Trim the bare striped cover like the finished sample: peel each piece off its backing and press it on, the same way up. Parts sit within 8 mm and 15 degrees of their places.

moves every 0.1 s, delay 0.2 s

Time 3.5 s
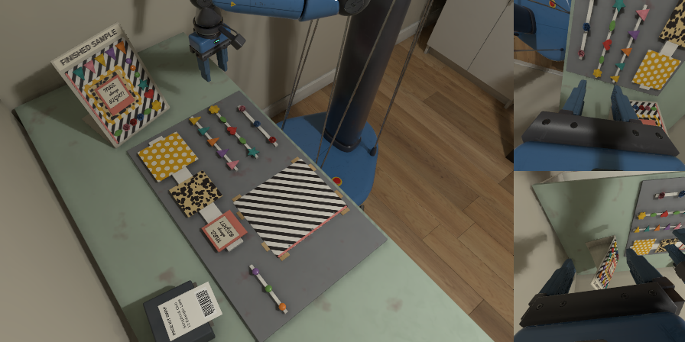C557 R445648495472593475567500426094e528633530 L468673441500600500426500433047e547619446

B529524475
B525520478
B520516483
L500499502 B514511488
B507505494
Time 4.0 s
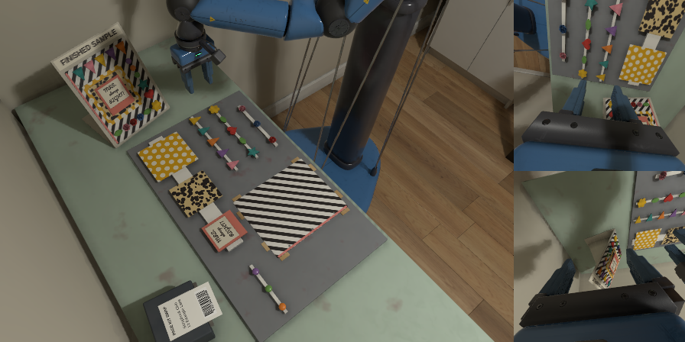C557 R442648488470593478560500420094e528633517 L460673432500600500420500440047e540619431

hold
L501499503500500500500
hold
hold
L500500498
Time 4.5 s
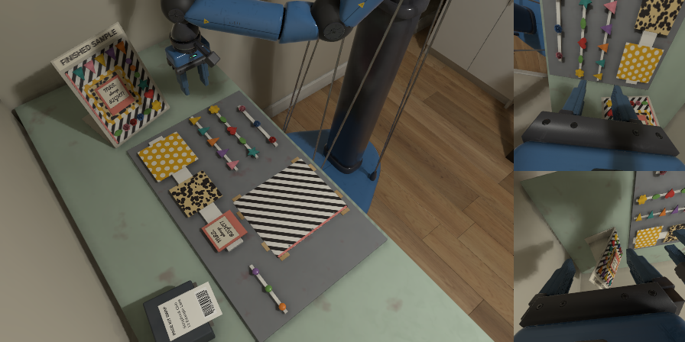C557 R441648488470593478559500419094e527633513 L458673432500600500419500441047e538619428

hold
hold
hold
hold
hold
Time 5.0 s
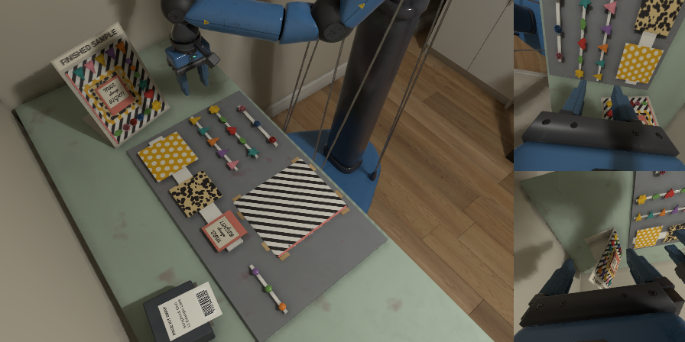C557 R441648487470593478559500419094e527633513 L458673431500600500419500441047e538619427

R500504500e500504500 L500504500e500504500
R500510499e500510500 L500510499e500510500
R500516499e500517500 L500516499e500517500
R500522500e501520500 L500522500e500520500
R500526501e503521501 L500527500e500521500
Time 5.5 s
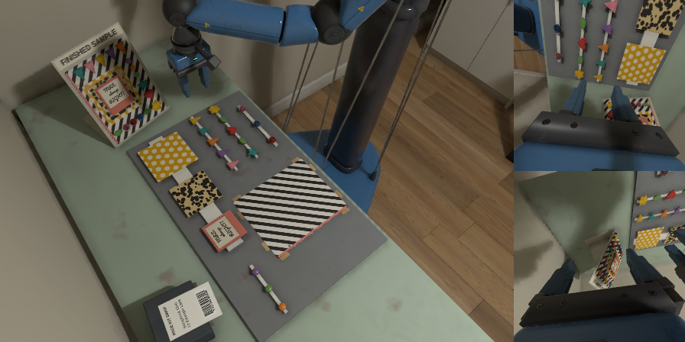C557 R441651487470593478559500419094e528635513 L458676431500600500419500441047e538621428

R500523501e502520500 L500523501e500520500
R500520500e500520500 L500519500e500520500
R500519499e500520500 L500518500e500520500
R500519499e500520500 L500520500e500520500
R500519500e500520500 L500520500e500520500
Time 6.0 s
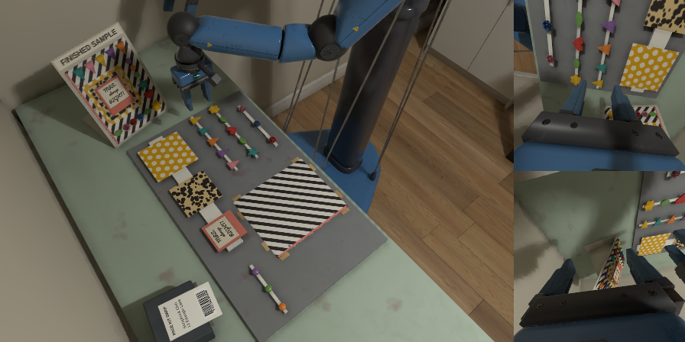C557 R441664487470593478559500419094e528646513 L458689431500600500419500441047e538632428

R500519500e500520500 L500519500e500520500
R500520500e500520500 L500519500e500520500
R501520500e500520500 L500520500e500520500
R501519501e500520500 L500519500e500520500
R500519500e500520500 L500519500e500520500
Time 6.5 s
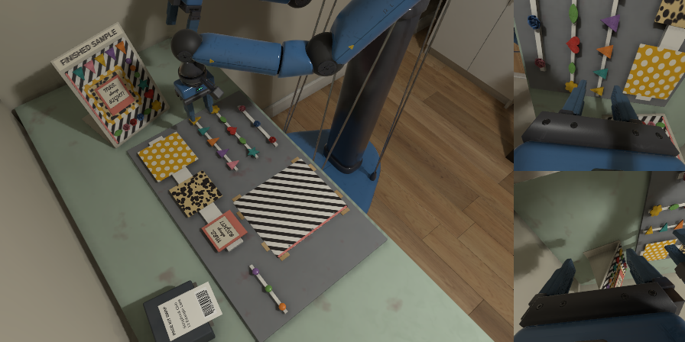C557 R441676487470593478559500419094e528659513 L458701431500600500419500441047e538646427

R500517500e498520500 L500516500e500520500
R500511500e496518499 L500511500e500518500
R500504500
hold
L501500500
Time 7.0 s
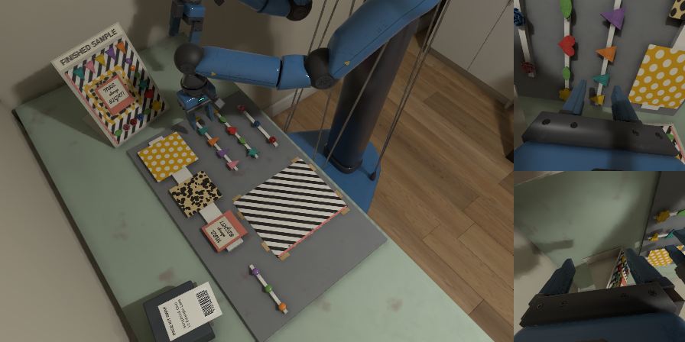C557 R441684487470593478559500419094e527669513 L458708431500600500419500441047e538655427

hold
hold
L501500499
L502501498
L503502496
L505502495500499500500
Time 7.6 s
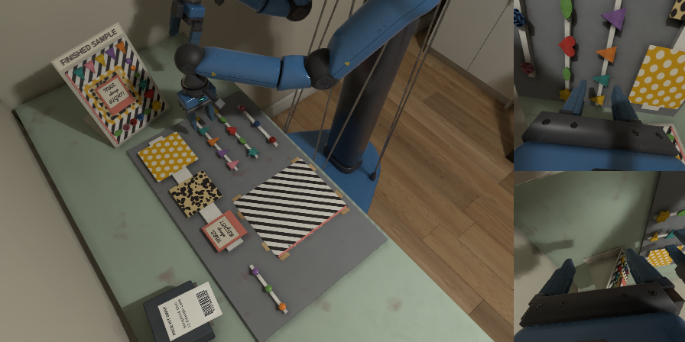C557 R441684487470593478559500419094e527668513 L458708431500600500419500441047e538655427

L505501496
L503502497
L501505499
L500509500
L500512500
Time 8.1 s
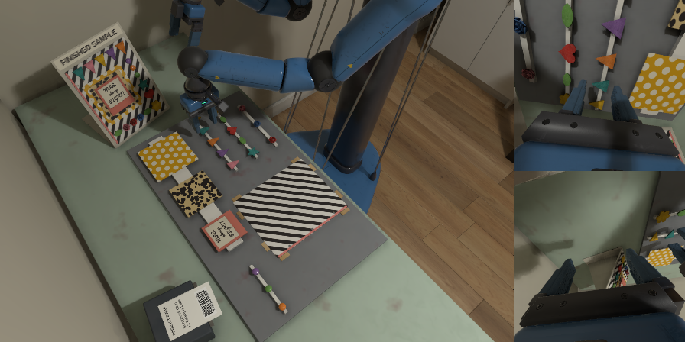C557 R441684487470593478559500419094e527668513 L460710429500600500420500440047e540656427

L500512500
L501509500
L500505500
hold
hold
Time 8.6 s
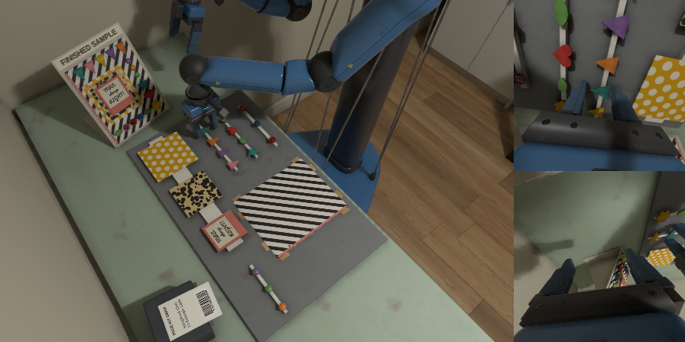C557 R441684487470593478559500419094e527668513 L460715429500600500420500440047e540656427

L500500500500500500481
hold
hold
hold
hold
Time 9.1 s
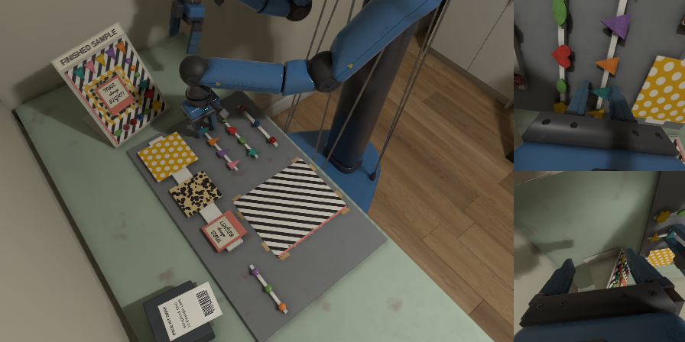C557 R441684487470593478559500419094e527668513 L460715429500600500420500440033e540656427

hold
L500499500500500500494
L500497500
L501495499
L504491495
L507487488
L513488478
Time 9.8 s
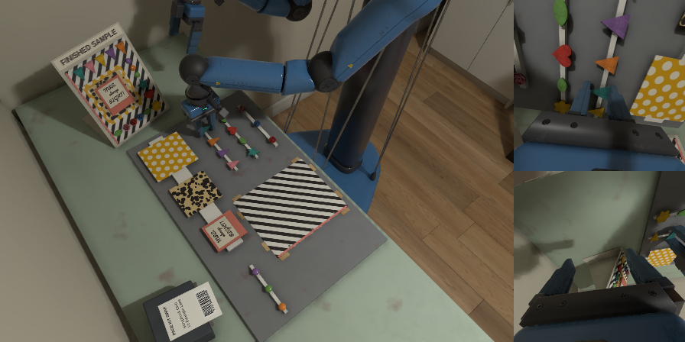C557 R441684487470593478559500419094e527668513 L460714429500600500420500440033e540656427

L519491469
L522494462
L524498458
L525500457
L525500457
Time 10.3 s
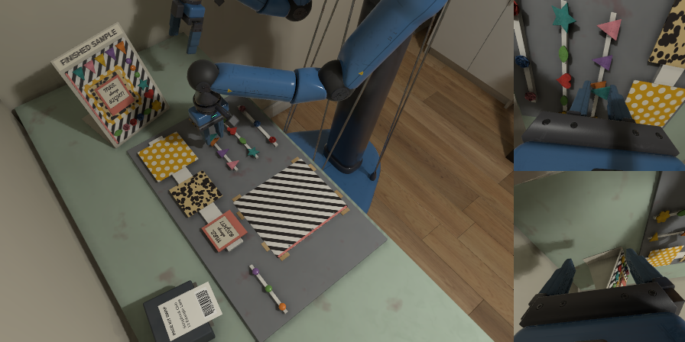C557 R441684487470593478559500419094e527668513 L469709413500600500420500440033e549661420

L525500457
L526500457
L525500457
L525500457
L525499457
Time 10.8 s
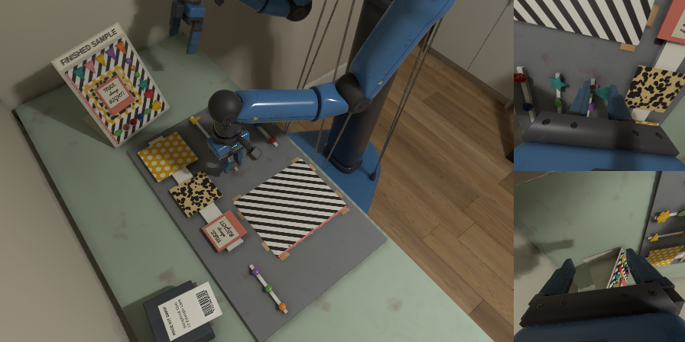C557 R441684487470593478559500419094e527668513 L483709389500600501420500440033e558663414

L525500457
L525500457
L525500457
L525501457
L524502458
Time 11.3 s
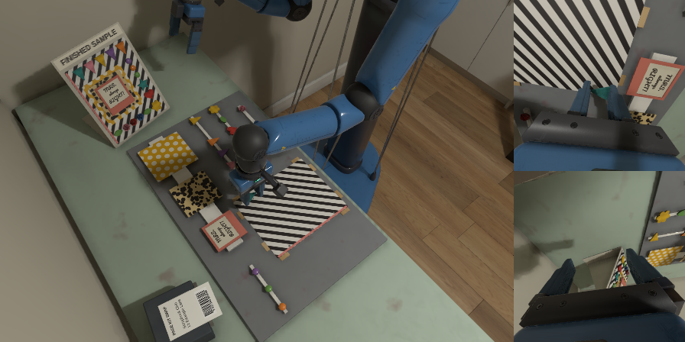C557 R441684487470593478559500419094e528668513 L497709365500600501420500440033e562664408

L522503461
L520505465
L515507475
L509507485
L504504493
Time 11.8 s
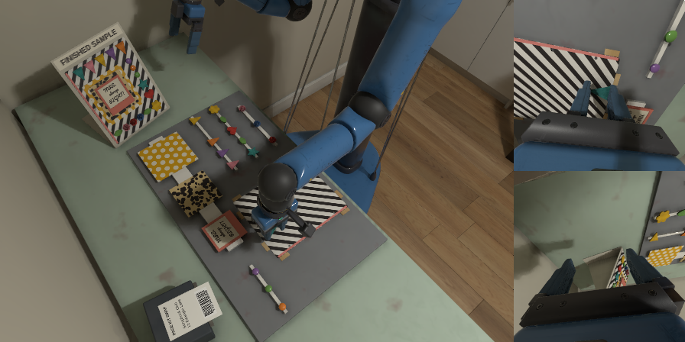C557 R441684487470593478559500419094e528668513 L508711345500600501420500440033e563662402

hold
hold
hold
hold
L500505500
